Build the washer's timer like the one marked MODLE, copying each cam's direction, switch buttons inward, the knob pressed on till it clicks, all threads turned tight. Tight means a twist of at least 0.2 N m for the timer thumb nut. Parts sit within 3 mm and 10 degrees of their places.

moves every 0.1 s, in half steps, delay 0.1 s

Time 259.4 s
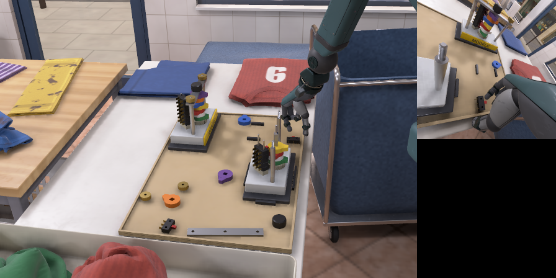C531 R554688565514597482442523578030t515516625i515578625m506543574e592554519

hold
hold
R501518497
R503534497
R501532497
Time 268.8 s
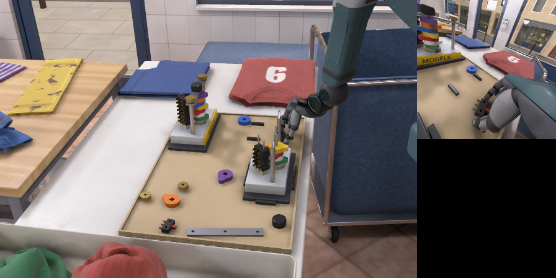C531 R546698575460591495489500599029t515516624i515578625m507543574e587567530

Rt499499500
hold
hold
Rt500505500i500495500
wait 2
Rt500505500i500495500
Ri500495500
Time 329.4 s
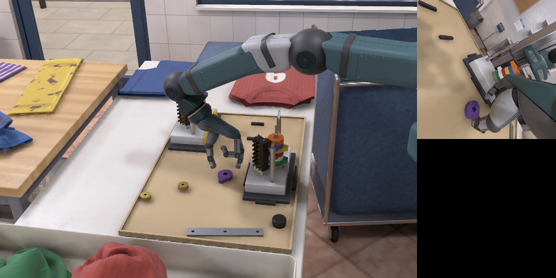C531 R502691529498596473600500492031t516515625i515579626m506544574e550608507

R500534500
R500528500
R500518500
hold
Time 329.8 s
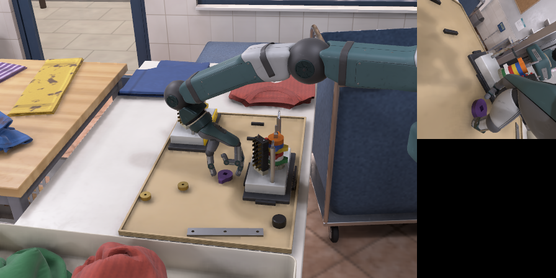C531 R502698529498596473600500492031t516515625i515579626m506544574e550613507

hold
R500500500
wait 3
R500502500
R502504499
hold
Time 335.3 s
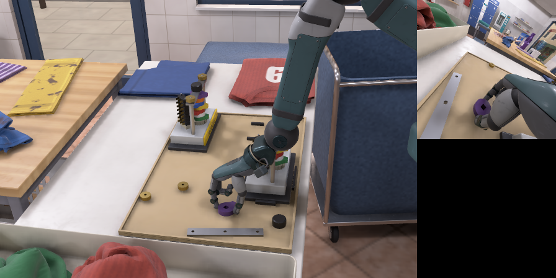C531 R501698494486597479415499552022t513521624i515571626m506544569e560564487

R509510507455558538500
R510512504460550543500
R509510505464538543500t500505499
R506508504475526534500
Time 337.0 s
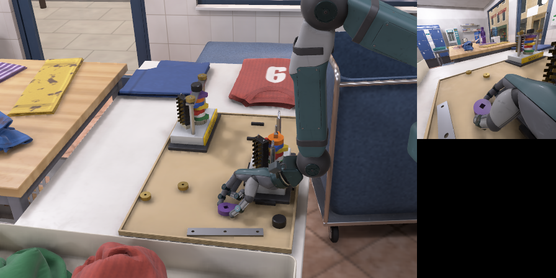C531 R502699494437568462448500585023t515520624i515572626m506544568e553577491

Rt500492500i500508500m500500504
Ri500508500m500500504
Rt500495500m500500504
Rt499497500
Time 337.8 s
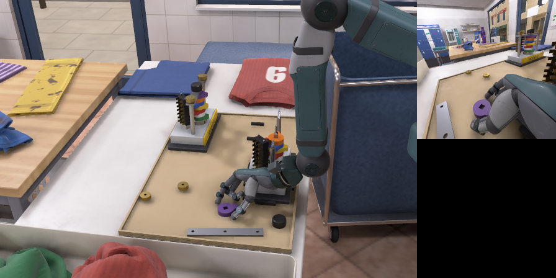C531 R502699494439569462447500585036t516511624i516581625m506544574e553577491

R491496495531466461500t499505500i500496500
R493496494530464463500t499504500i500496500m500500497
R494498496525470472500t498503500m500500497
R497500497516478482500t498501500m500500498
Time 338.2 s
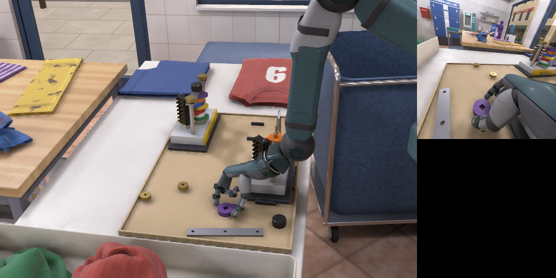C531 R501698494465588467431499572029t517517624i516578625m506544571e558568489

R498502496508488492500t499499500i500499500
R498502496m500500501
R499502498500498500500t499498500m500500502
R499502498500500500500
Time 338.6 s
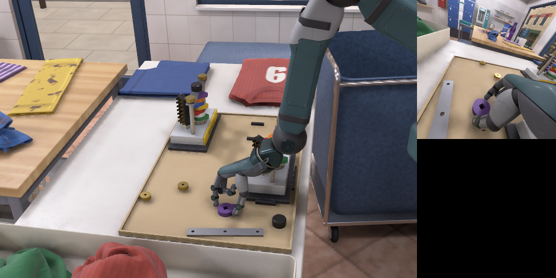C531 R501698494476593471423500564027t516518624i515577625m506544569e559566488

Rm500500502
Ri500501500
hold
Rt499498500m500500501
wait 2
Rt499505500i500495500
Rt500509499i501491499m500500498
Rt500511498i501489498m500500497
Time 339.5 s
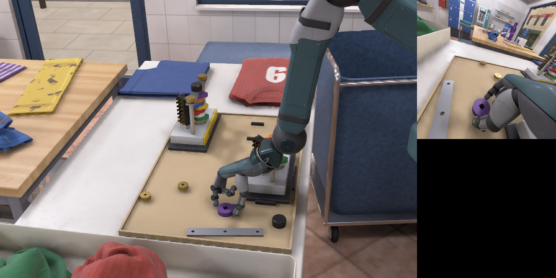C531 R501698494476593472423500564028t516517624i515578625m506543572e559566488

R499498498t500511498i501490498m500500497
R498482501t500511499i501492499m500500497
R502458504t500509499m500500497
R510430509500504500500t500507499i500493499m500500497
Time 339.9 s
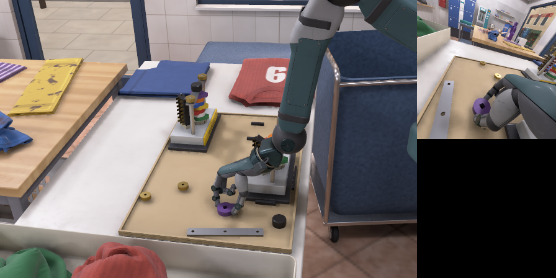C531 R501697494476593471423500564020t516522624i516572625m506544569e560564488

R519408518500506500500t500503499i500496499m500500497
R533398532500510500500m500501498
R544398542500512500500t500504499
R556406555500516500500t500506499i500495499m500501499
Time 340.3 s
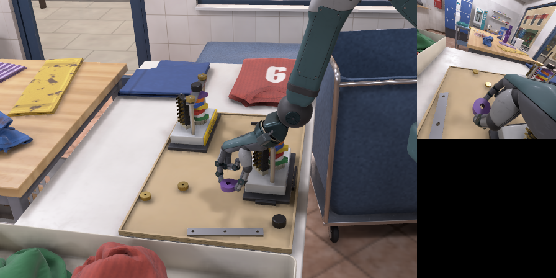C531 R505680498475593472426500567021t516522624i515572625m506544565e573550487

R566418563500520500500t501507499i501494499m500500499
R573432571499524498500t501508499i501492499m500500498
R578442576499524498500t501509499i501491499
R578458578500526500500
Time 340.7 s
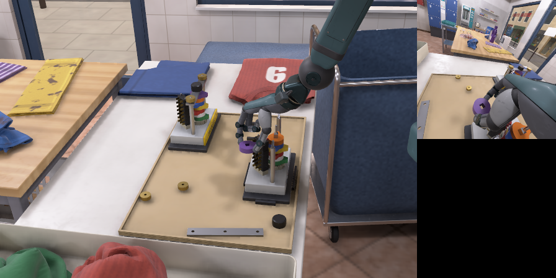C531 R518662510471592476436500577021t516522624i516572625m506544564e594538486

R574476573502524499500t501510498i501490498
R556496556501518497500
R536510539499512498500
R518512523500508500500t500508499i500492499
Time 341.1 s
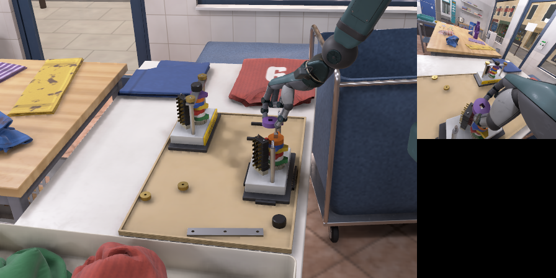C531 R532656524468593481449500586021t516522624i516572625m506545563e605534486

R509506511t500505499i500495499
Rt500504500i500496500m500500501
Rm500500502
Rm500500503
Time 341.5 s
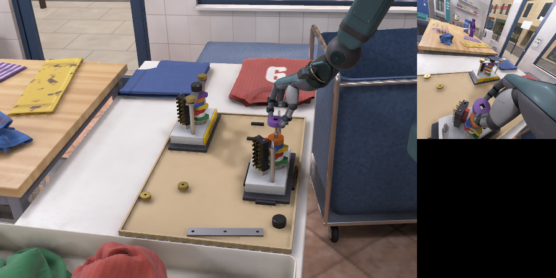C531 R535657526467593482452500588021t516522624i515572625m506545563e605534487

hold
hold
R501502502498502501500
R501502502496506502500
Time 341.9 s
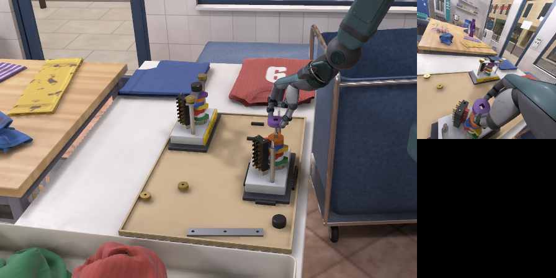C531 R535657526467593482452500588022t516522625i515572626m506545566e605534487

R503502501494508502500
R503504501495508504500
R503510501495508504500
R503518503495510504500
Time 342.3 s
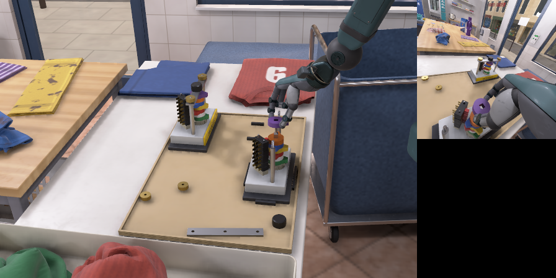C531 R535658527464591481456502590022t516522625i515572626m506545566e605534488

R503526501496506502500
R500532500
R500532500
R501530502
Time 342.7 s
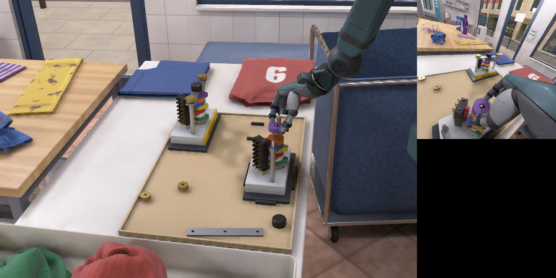C531 R535663527462590479460504592022t516522625i515572626m506545566e600536491

R501518502
R500506500
hold
hold
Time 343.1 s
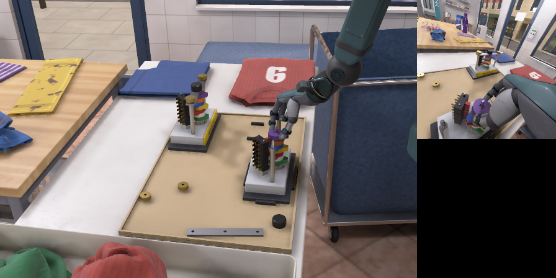C531 R535667527462590480460504592022t516521625i515572626m506545566e596538494

Rt499504499i500497499m500500501
R500500500t500501500i500499500m500500501
Rt500499500i500501500m500500499
Rt500497500i500503500m500500499
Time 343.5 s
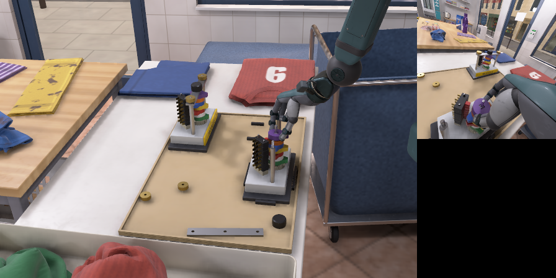C531 R535667527462590480460504592023t516521625i515572626m506544567e596538494

Rt500495500i500505500
Rt499493500i500507500m500499504
Rt499496500i500505500m500500506
Ri500502500m500500506
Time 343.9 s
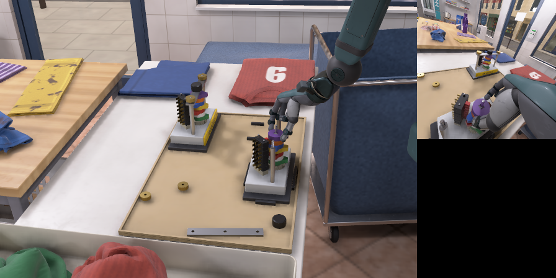C531 R535667527462590480460504592031t516515625i515578626m506544568e596538494

Rm500500505
hold
hold
hold
R500494500
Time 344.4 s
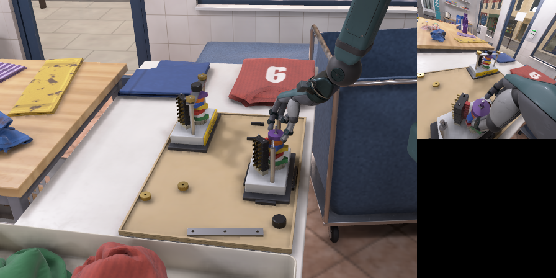C531 R535667527462590480460504592032t515514625i515579626m506544574e596538494

R497468497501496497500
R488442488504488494500
R456440458512464486500
R423458426518440477500
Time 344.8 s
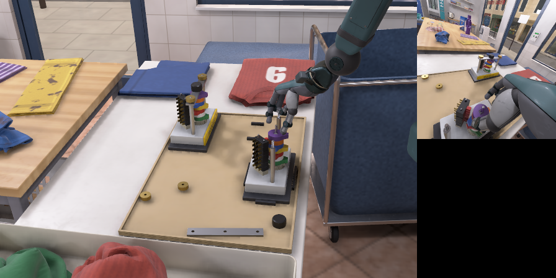C531 R534659525466592479454503589032t515514625i515579626m506544574e602535489

R400494408524424470500
R394524399528414469500
R396546392531408470500
R399558391531408472500
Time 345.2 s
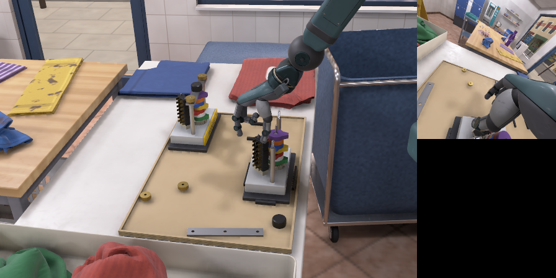C531 R515660508497599487414504551032t515514625i515579626m506544574e596536484

R405570393532408473500
R411578397529412477500
R420586404526420480500
R431590414522432484500
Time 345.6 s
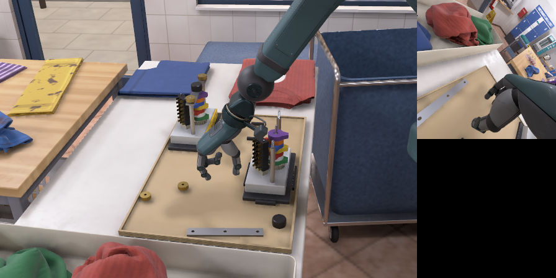C531 R497674489517598514402518492032t515514625i515579626m506544574e575548480

R452582438515452489500
R473564462508470494500
R488540481504486498500
R495518489503494501500
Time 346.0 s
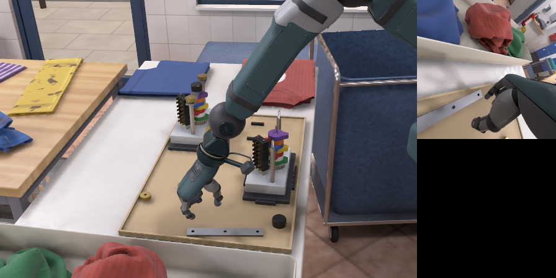C531 R488688479517594529411527465032t515514625i515579626m506544574e560562475

R498506494501498502500
hold
hold
hold
hold
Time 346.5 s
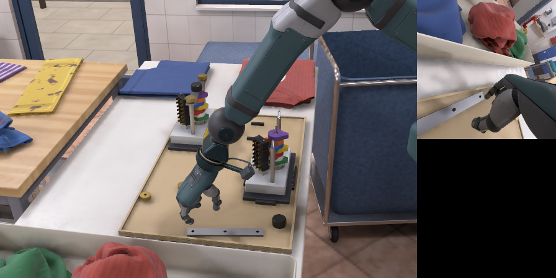C531 R488690478516594529411527464032t515514625i515579626m506544574e559564474

R502518499
R504534500
R502532499
R500518500
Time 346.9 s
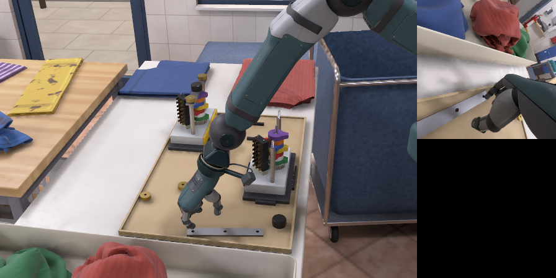C531 R488694478516594529411527464032t515514625i515579626m506544574e558566474

R502508499
hold
hold
hold
R507504512496514500500i501500500
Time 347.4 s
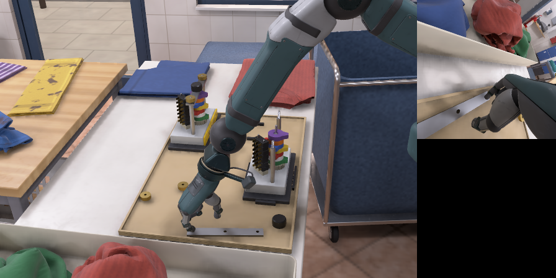C531 R488695478516594529411526463032t515514625i515579625m506544574e557567474

R515504524491528499500
R518504533487536499500
R522506536487540499500
R523506538487540499500
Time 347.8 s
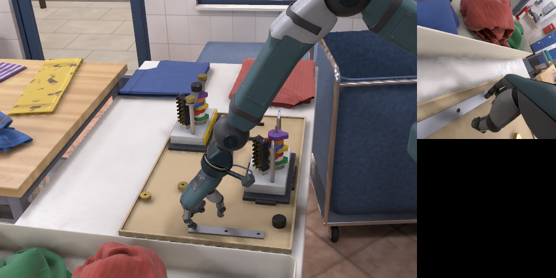C531 R490695481519596521406524477032t515514625i516580625m506544574e557566476

R523506538486540497500
R522508541486542497500i499499500
R518504538485542500500
R517500536486540502500
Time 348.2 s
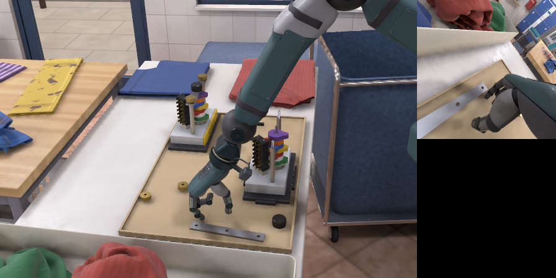C531 R494696487523597505403523502032t515514625i516579625m506544574e559565481

R517498534488540503500
R517500536488540503500
R517500536487540501500
R516498537488540503500
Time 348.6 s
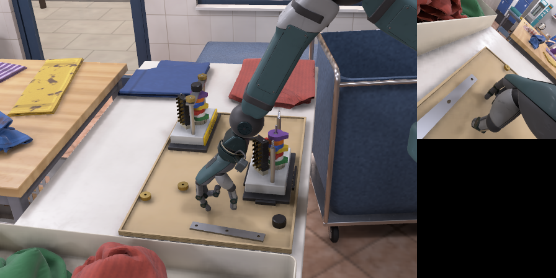C531 R498696493520597489407523528032t515514625i515579625m506544574e560564485

R516498539488540503500
R517500541488540503500
R517500541488538503500
R519500540488536503500
